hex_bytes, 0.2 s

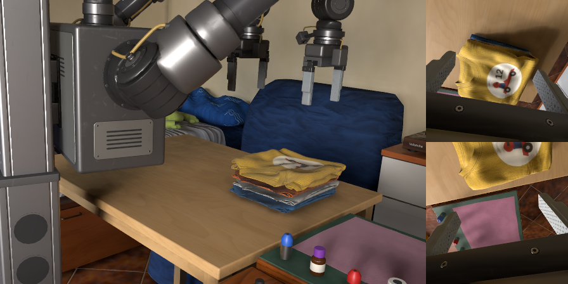R 259 140 1028, 0 100 0, 71 0 70, 110. L 99 140 1201, 0 100 0, 71 0 70, 110. Base. Camera 1193, 1 24 97, 100 -5 0

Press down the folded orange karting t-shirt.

82381E7B68008008000008038017AD800800800009800800800
